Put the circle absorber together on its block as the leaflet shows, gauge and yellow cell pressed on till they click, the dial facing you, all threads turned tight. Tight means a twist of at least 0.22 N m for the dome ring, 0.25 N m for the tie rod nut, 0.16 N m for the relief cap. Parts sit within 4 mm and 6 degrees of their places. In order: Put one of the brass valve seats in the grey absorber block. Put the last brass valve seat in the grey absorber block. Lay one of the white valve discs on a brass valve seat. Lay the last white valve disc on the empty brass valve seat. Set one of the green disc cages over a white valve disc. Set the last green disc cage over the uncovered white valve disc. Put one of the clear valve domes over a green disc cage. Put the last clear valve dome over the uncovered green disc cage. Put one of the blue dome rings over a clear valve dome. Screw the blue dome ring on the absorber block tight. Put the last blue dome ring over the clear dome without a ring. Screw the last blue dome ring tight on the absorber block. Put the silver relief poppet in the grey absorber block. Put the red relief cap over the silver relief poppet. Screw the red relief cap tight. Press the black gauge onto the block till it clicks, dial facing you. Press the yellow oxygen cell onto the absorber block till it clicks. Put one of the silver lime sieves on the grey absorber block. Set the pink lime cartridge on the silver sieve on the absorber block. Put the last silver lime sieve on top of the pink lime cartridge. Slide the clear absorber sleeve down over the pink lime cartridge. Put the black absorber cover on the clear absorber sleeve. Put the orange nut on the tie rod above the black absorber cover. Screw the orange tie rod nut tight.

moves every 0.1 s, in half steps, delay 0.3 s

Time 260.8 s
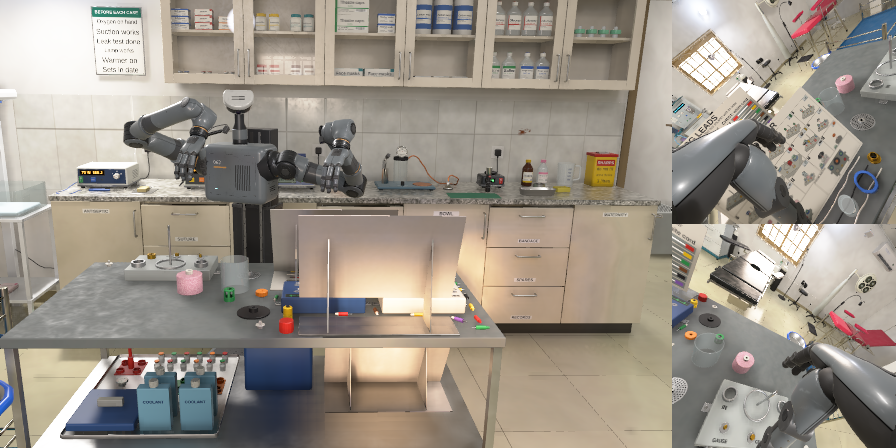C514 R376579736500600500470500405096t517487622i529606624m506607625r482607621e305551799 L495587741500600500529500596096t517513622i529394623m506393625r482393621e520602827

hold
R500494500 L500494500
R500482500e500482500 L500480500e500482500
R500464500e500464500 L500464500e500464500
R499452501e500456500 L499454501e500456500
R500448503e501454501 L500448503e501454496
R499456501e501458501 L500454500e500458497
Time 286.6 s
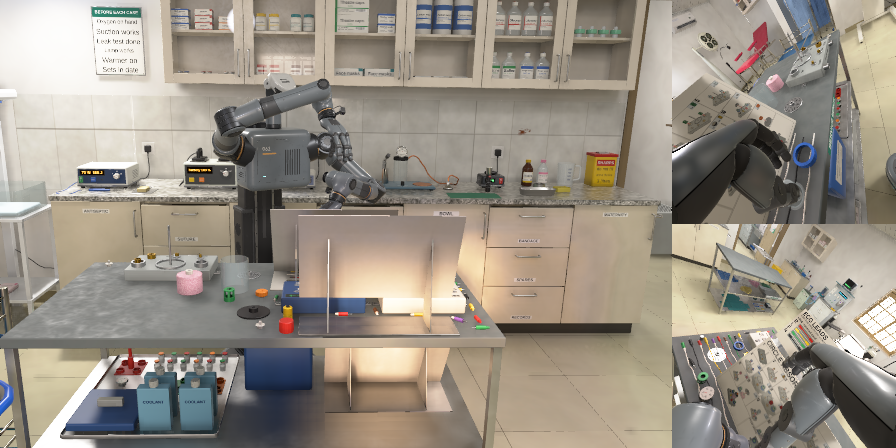C514 R501562746500600500549500413096t517487622i529606623m506607625r482607621e407533737 L489639755501600501570498571030t517477624i526430624m506429624r487460567e540612849

B505501448
L496500499 B506501440
R496498501 B506501432
B507501426
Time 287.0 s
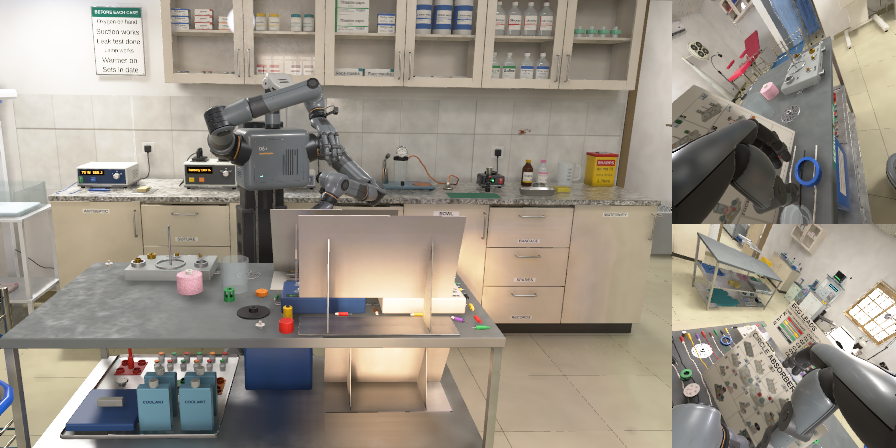C514 R489562736500600500539500408096t517487622i529606623m506607625r482607621e394533739 L477638747501600501578498562030t517477624i526430624m506429624r487460567e540612834

R497500503 L497500500 B507501423
B507501421
R499500499 B507501421
B507501424
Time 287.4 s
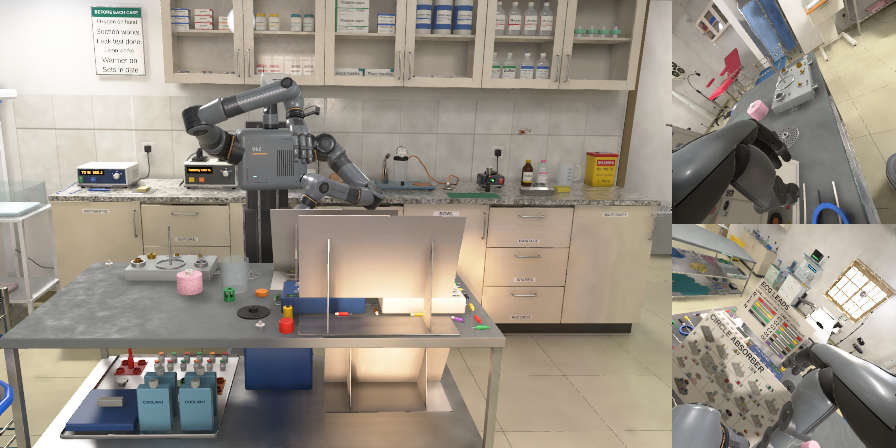C514 R464561724500600500518500402096t517487622i529606623m506607625r482607621e372533746 L455638737502600501590498544030t517477624i526430624m506429624r487460567e535612808

B507501429
B507501436
B506501444
R503500500 L503500500 B505501454
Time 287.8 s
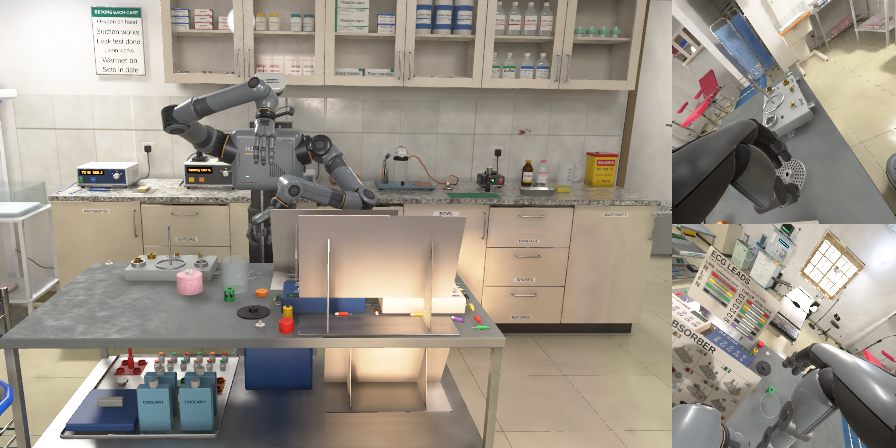C514 R436561716500600500496500400096t517487622i529606623m506607625r482607621e351533759 L430638731502600500597498523030t517477624i526430624m506429624r487460567e524612783

B504501465
R504500501 B503501478
L503498500 B501501491
R504500501
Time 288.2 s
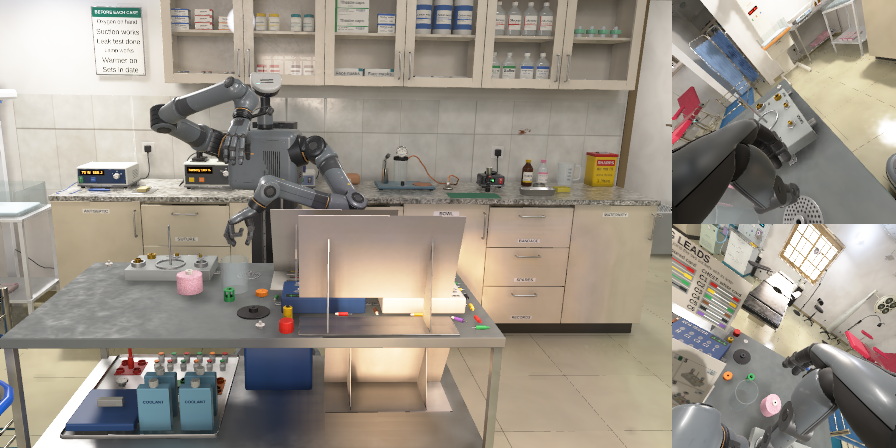C514 R419562714500600500483500401096t517487622i529606623m506607625r482607621e342533767 L415639729502600500599498510030t517477624i526430624m506429624r487460567e516612770

R504498501 L504500501
hold
L500500500
hold
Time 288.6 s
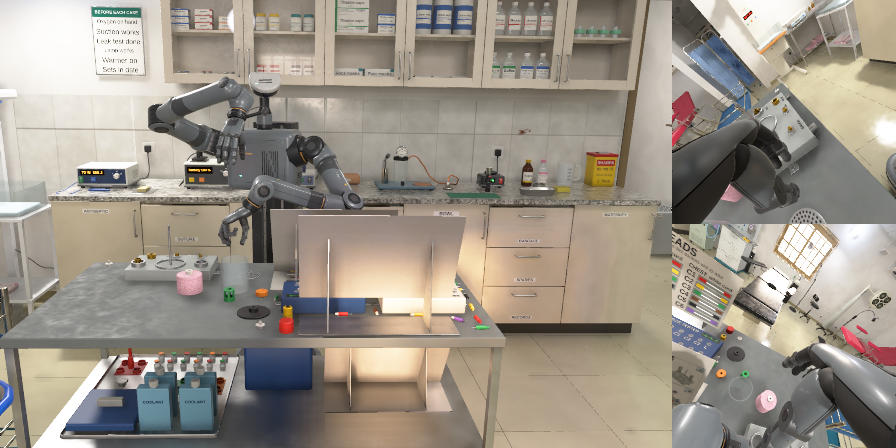C514 R416561714500600500480500402096t517487622i529606623m506607625r482607621e339533770 L412638730502600500600498507030t517477624i526430624m506429624r487460567e513612766

hold
hold
L503472489500498500500 B500500500
L505444476500496500500
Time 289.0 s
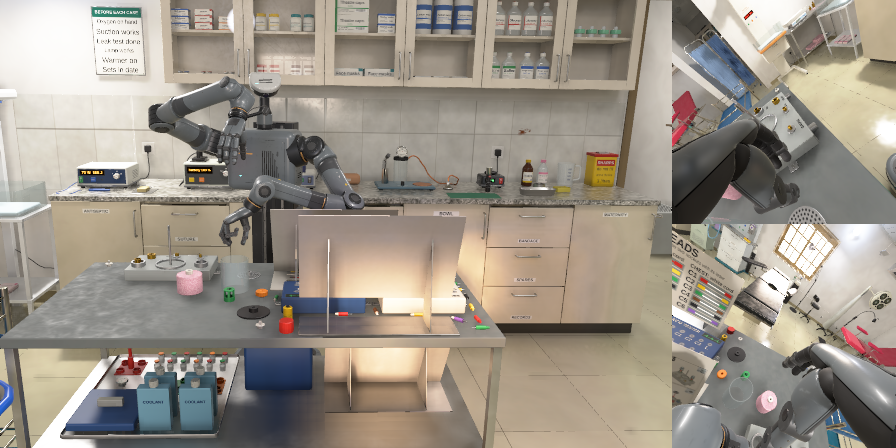C514 R416561714500600500480500402096t517487622i529606623m506607625r482607621e339533769 L412638730502600500600498507030t517477624i526430624m506429624r487460567e513612766

L508424465500494500500
L515414458500490500500
L525412456500490500500
L535412455500492500500
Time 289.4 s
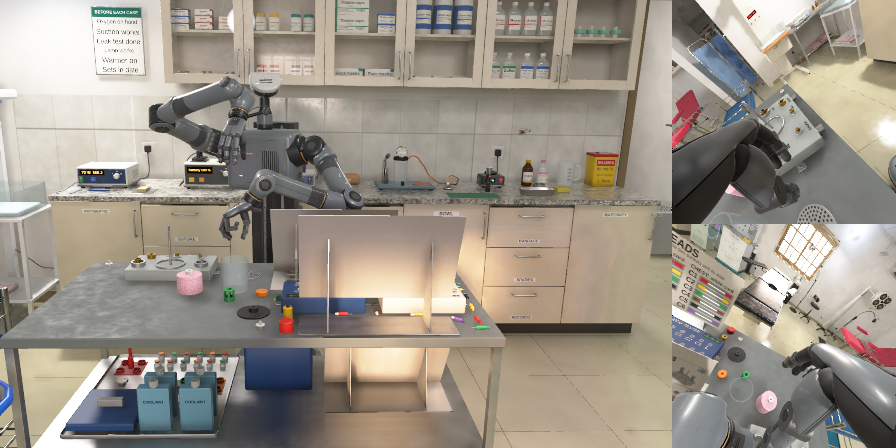C514 R416561714500600500480500402096t517487622i529606623m506607625r482607621e339533769 L414628725501600500599499510030t517477624i526430624m506429624r487460567e513608762

L543418452500492500500
L549424453500490500500
L557428453501490499500
L566434453501492499500t500501500i500499500
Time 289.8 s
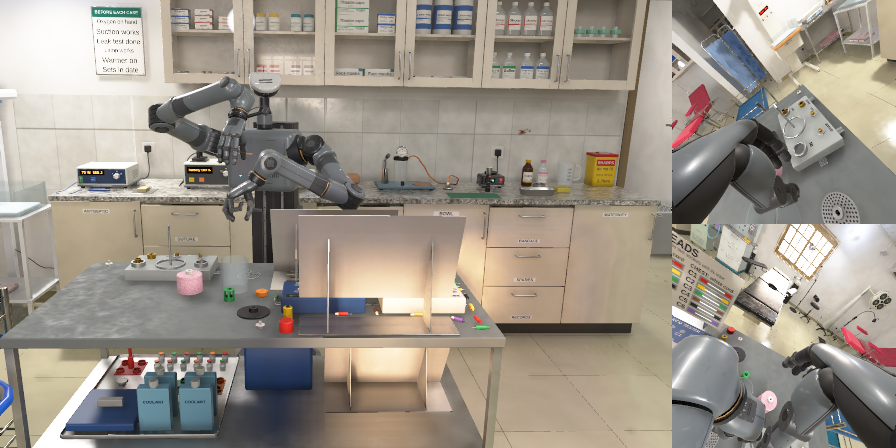C514 R416561714500600500480500402096t517487622i529606623m506607625r482607621e339533769 L419610716501600500599499516030t517477624i526430624m506429624r487460567e513602757

L570444454500492500500
L576448454500490500500
L583456456500490500500
L587462457500490500500
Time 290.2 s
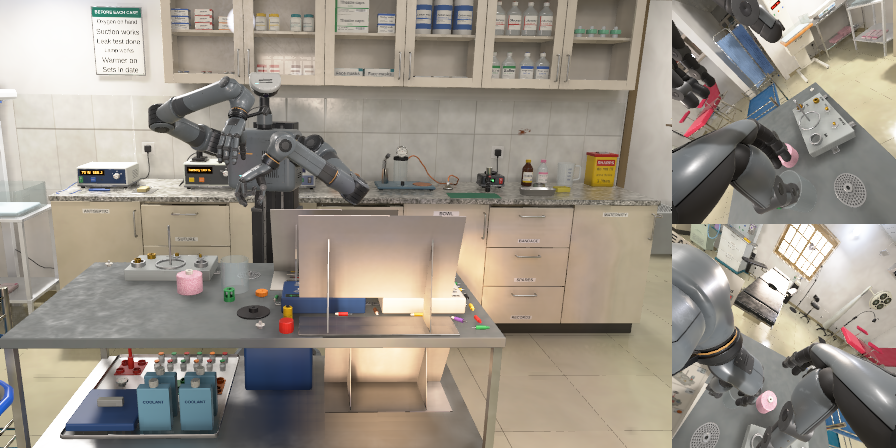C514 R416561714500600500480500402096t517487622i529606623m506607625r482607621e339533769 L435593705501600500597499524031t517477624i526429624m506429624r487460567e518592755

L591470459500492500500
L592478463500492497500m500499500
L594484464500490497500
L595488466500490500500
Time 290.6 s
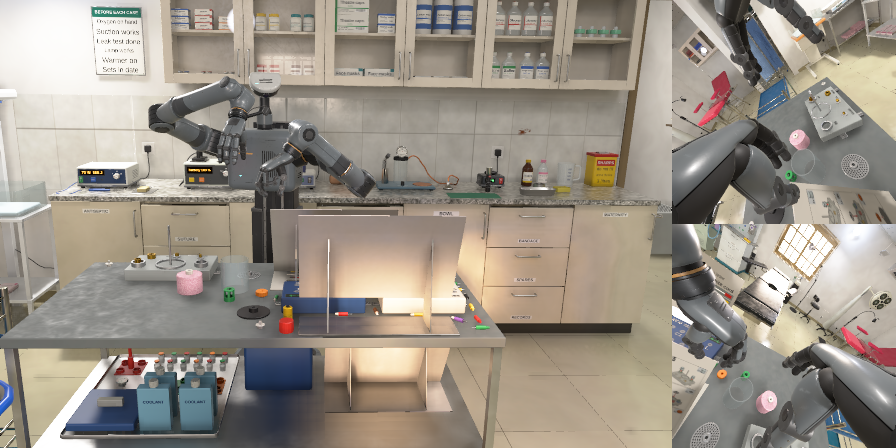C514 R416561714500600500480500402096t517487622i529606623m506607625r482607621e339533769 L454585695500600500595500531032t517478624i526429624m506429624r487460567e524587757

L599496467500490500500
L599502470501492499500
L598508472500492497500
L598512474499490499500t500501500i500499500
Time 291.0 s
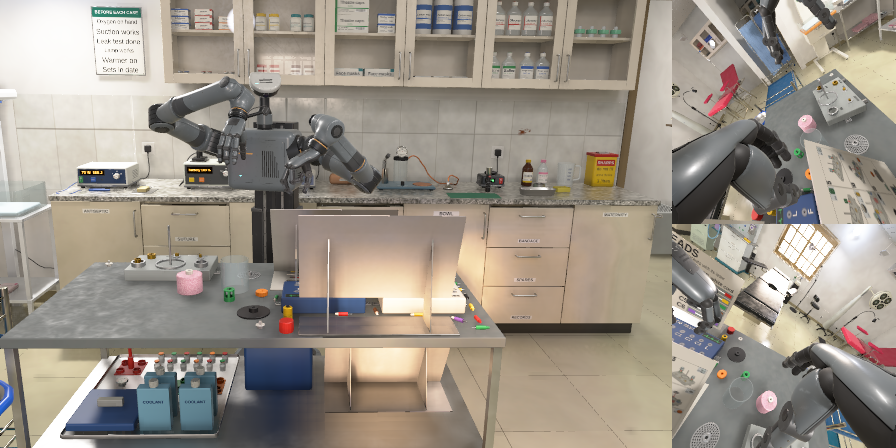C514 R416561714500600500480500402096t517487622i529606623m506607625r482607621e339533769 L475582688500600500593500538032t517478624i526429624m506429625r487460567e529584761

L598518477500490500500
L598524480500492500500
L595528483499492499500
L596534484500490497500m500499500
